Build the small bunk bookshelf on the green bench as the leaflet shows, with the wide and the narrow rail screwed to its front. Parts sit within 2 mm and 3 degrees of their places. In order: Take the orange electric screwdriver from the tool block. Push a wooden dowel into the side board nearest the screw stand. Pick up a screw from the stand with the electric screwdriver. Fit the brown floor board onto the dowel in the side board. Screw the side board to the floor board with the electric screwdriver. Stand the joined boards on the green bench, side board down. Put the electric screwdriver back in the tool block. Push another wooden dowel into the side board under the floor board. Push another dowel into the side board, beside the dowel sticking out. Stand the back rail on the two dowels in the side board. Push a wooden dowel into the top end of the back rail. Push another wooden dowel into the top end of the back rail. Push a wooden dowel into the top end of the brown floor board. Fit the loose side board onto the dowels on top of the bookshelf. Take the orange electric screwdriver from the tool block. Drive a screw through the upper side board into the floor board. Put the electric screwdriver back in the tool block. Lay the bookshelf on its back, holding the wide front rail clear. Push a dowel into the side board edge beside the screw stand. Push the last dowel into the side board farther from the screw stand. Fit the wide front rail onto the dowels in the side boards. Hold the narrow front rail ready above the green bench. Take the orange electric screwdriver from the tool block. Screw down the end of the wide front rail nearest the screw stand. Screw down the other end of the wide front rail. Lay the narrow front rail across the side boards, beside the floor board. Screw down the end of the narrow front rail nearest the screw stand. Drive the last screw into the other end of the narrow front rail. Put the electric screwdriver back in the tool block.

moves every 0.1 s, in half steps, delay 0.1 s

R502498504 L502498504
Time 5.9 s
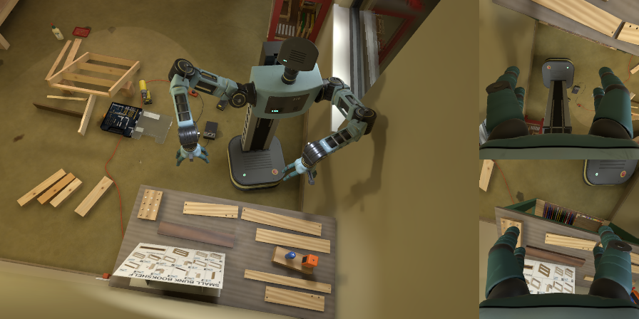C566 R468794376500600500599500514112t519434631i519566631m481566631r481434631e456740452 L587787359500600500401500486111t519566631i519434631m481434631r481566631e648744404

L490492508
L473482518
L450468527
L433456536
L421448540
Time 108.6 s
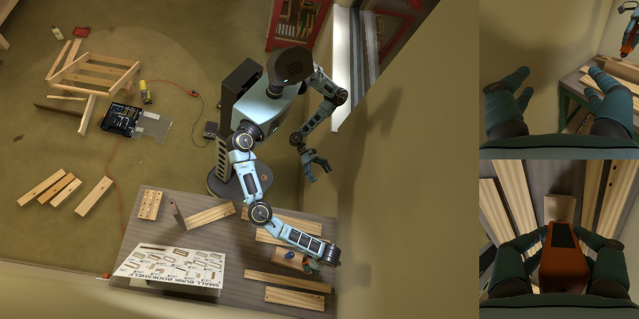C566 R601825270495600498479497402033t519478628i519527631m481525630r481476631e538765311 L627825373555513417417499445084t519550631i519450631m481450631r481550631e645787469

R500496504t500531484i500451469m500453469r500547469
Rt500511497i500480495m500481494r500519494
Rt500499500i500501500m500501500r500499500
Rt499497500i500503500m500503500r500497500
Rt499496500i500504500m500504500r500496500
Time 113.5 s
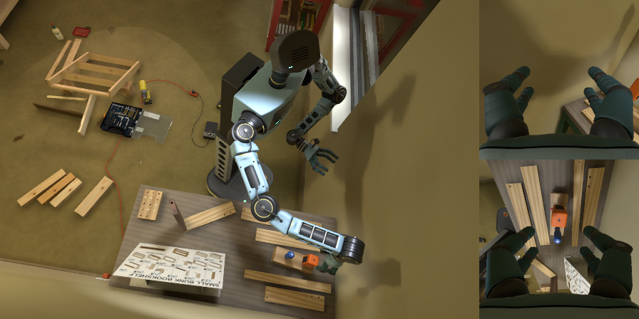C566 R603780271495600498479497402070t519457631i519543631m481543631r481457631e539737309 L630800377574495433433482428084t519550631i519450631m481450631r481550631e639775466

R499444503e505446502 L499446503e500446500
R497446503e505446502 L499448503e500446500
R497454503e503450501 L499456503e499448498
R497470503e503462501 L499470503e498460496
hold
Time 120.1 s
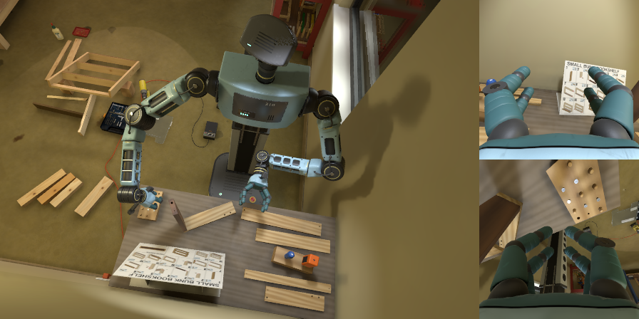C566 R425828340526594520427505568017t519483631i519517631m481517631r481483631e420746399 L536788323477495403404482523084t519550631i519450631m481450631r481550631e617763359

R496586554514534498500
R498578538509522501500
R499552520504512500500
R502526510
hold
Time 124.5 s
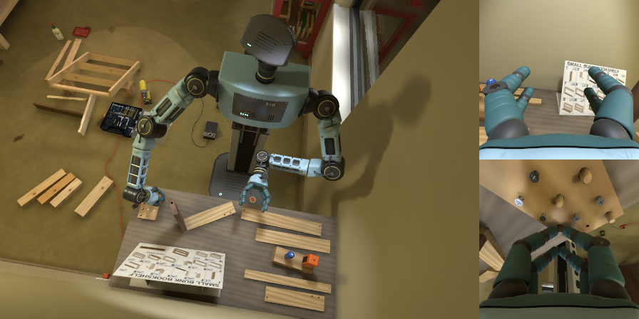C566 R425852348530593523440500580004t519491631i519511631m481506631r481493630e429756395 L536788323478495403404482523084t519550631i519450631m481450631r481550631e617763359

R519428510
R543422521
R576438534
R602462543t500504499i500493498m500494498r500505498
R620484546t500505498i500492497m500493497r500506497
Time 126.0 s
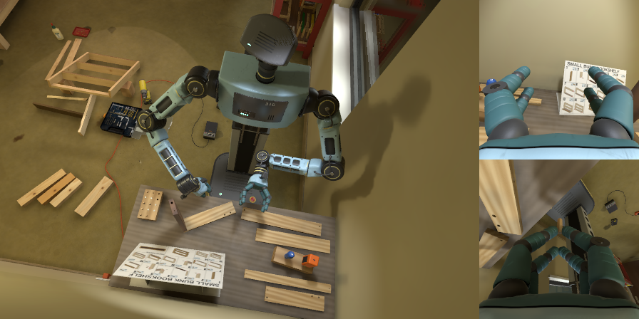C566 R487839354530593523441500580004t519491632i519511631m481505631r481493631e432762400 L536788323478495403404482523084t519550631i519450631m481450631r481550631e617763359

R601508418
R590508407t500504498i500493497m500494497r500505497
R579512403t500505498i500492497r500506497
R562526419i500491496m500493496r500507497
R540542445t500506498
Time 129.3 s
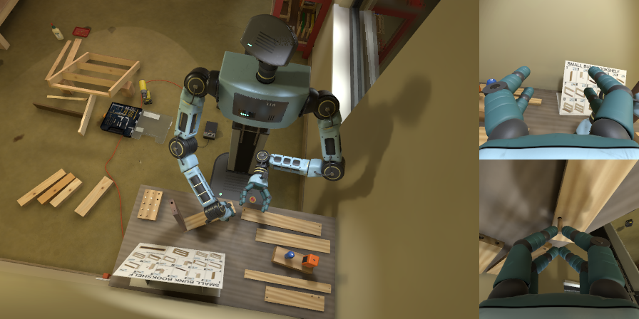C566 R511852331530593521441501581004t519491632i519511631m481506631r481493631e461767379 L536788323478495403404481523084t519550631i519450631m481450631r481550631e617763359

hold
R499502503
hold
hold
hold
Rt500502499i500497499m500498499r500502499
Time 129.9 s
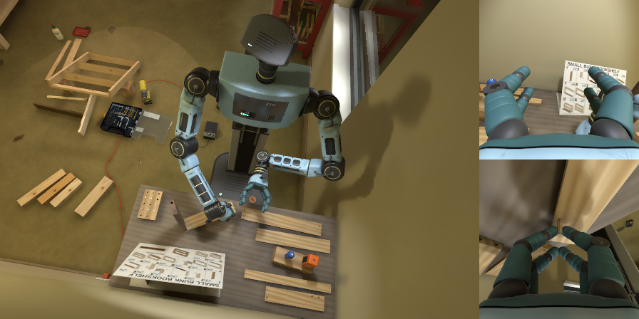C566 R511853331530593521441501581006t519490632i519512631m481506631r481491631e461767379 L536788323478495403404481523084t519550631i519450631m481450631r481550631e617763359

Rt501500500i500499500m500499500r500499500
Rt500498500i500502500m500502500r500498500
Rt500496500i500504500m500504500r500496500
R501500502t500490500i500510500m500511500r500491500
Ri500508500
Rt500495499i500503500m500508500
Rt500500499
hold
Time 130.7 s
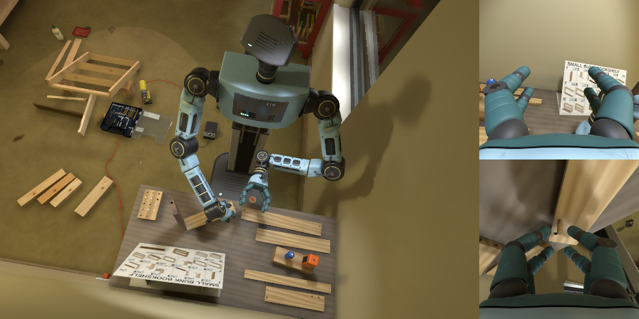C566 R511853331530593521441501581021t519482631i519519631m481518631r481482631e462767379 L536788323478495403404481523084t519550631i519450631m481450631r481550631e617763359

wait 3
R499492503
R499482503
R498476505
R496474510
R490480517
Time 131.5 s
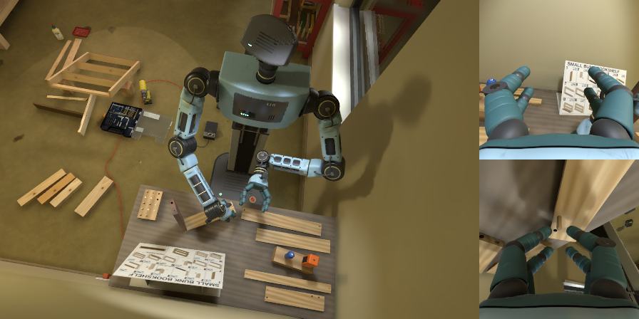C566 R511849331530593521441501581020t519482631i519519631m481518631r481482631e459767380 L536788323478495403404481523084t519550631i519450631m481450631r481550631e617763359

R484488524
R483496522
R489498515
hold
hold
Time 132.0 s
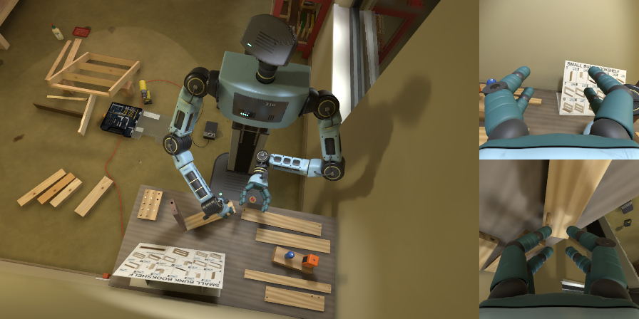C566 R508848334530593521441501581020t519482631i519519631m481518631r481482631e454767383 L536788323478495403404482523084t519550631i519450631m481450631r481550631e617763359

hold
R503500501
R503502503
R503510503
R502516504
R501520502
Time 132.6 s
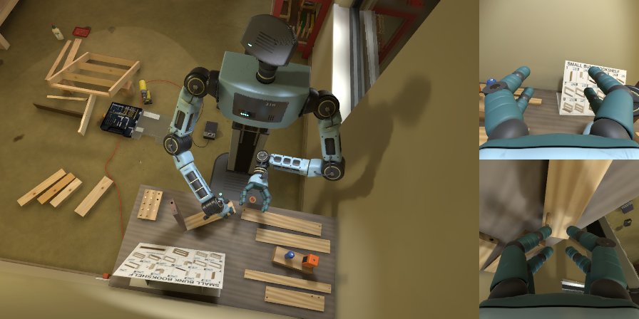C566 R509849334531593521441501581020t519483631i519519631m481518631r481482631e455768383 L536788323478495403404481523084t519550631i519450631m481450631r481550631e617763359

R500524504
R500528504t500499501
R500530504
R499526507t500497502
hold
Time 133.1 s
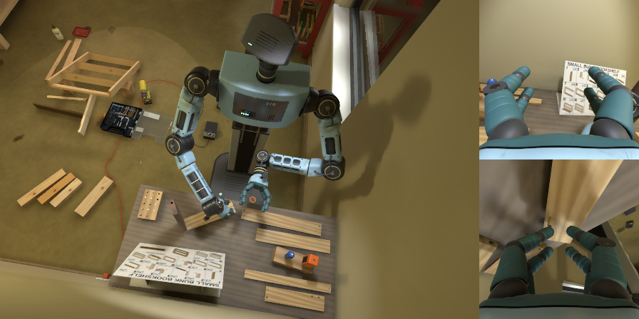C566 R509852334531593519441503581017t518486629i519519631m481518631r481482631e457768382 L536788323478495403404481523084t519550631i519450631m481450631r481550631e617763359

Rt501494504
R497522510t501493504
hold
Rt502492504
R497506510t501497502i500495499m500496499r500504499
R497476510t501503500i500487496m500488496r500513496
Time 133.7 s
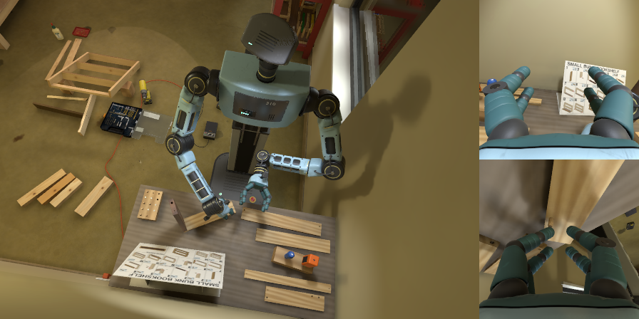C566 R509852334530593518441504581017t518485629i519518631m481517631r481483631e456768383 L536788323478495403404481523084t519550631i519450631m481450631r481550631e617763359

R487452520t501510496i500479491m500479491r500521491
R469432541t500498501i500503501m500503501r500496501
R444438570e414488559
R422460590
R405480595
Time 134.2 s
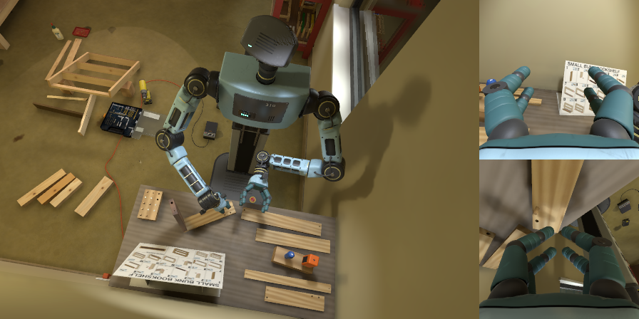C566 R499841345530593520441502581016t518483631i519515631m481516631r481484631e442766392 L536788323477495403404481523084t519550631i519450631m481450631r481550631e617763359

R393490587
R382494572
R376494557503498501500
R370492542
R369490527503498501500
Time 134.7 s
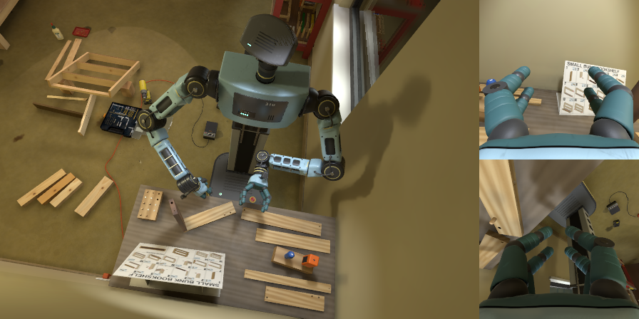C566 R476840358530593520441502580018t518483631i519516631m481517631r481483631e425756407 L536788323477495403404482523084t519550631i519450631m481450631r481550631e617763359

R365492514
R364492501
R365492492
R365492486
R365494486
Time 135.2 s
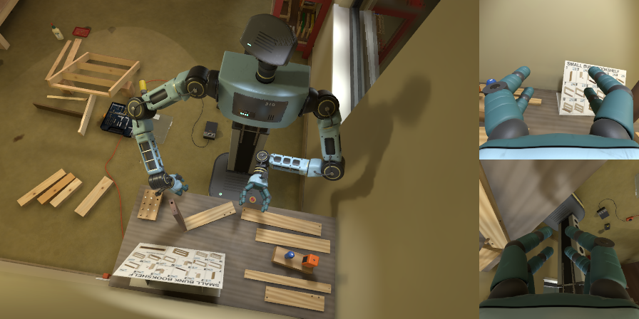C566 R444838358530593522440501580018t518483631i519517631m481517631r481483631e418747411 L536788323477495403404482523084t519550631i519450631m481450631r481550631e617763359

R365496486
R367498491501498502500
R367500496
R384510502
R413528505
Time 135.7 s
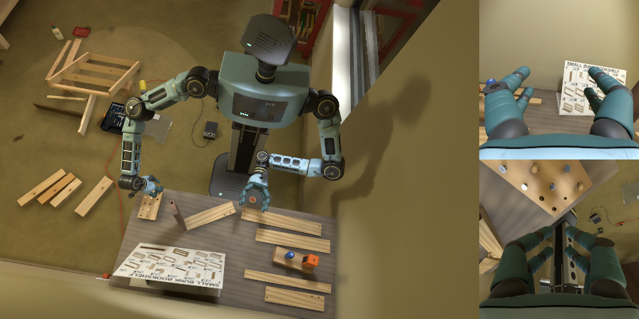C566 R418838356531593522440501580018t518483631i519517631m481517631r481483631e418747407 L536788323477495403404482523084t519550631i519450631m481450631r481550631e617763359

R448534506
R477524507
hold
R502502504
hold
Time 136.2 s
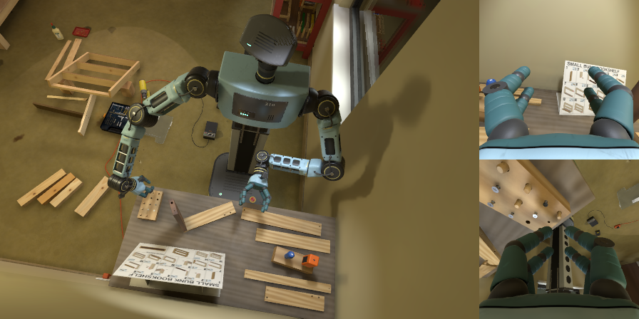C566 R411843357530593522440500580018t518483631i519517631m481517631r481483631e421750403 L536788323478495403404482523084t519550631i519450631m481450631r481550631e617763359

hold
hold
hold
R504498500
hold
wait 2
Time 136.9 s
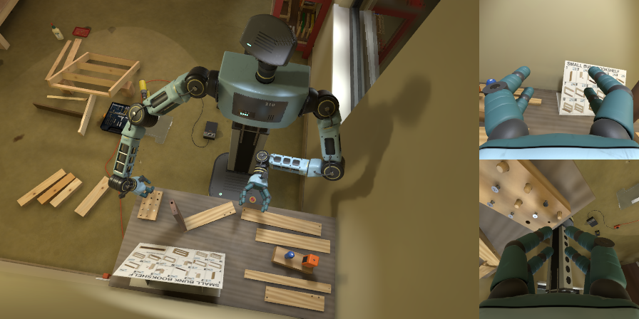C566 R411843357530593522440500580018t518483631i519517631m481517631r481483631e421750403 L536788323478495403404482523084t519550631i519450631m481450631r481550631e617763359

R503516503
R503532503499500498500
R503544503
R503544501
R503532501
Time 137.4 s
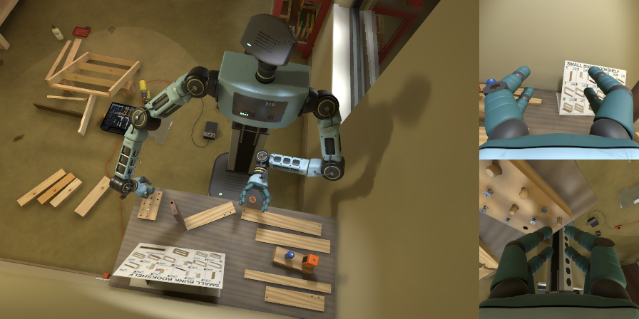C566 R411850357531593522440501580018t518483631i519517631m481517631r481483631e425753399 L536788323478495403404482523084t519550631i519450631m481450631r481550631e617763359

hold
hold
hold
hold
Ri500501500
